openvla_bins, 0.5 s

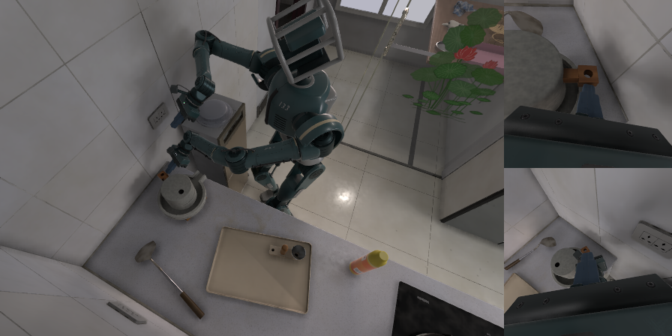R -319 -178 962, -68 63 37, -45 -76 47, 0. L -402 13 1133, -62 72 32, -58 -69 43, 0. Base. Camera 1101, 0 -52 -85

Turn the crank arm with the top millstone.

128 128 128 128 128 128 0 122 133 125 128 128 128 0 128 128 128
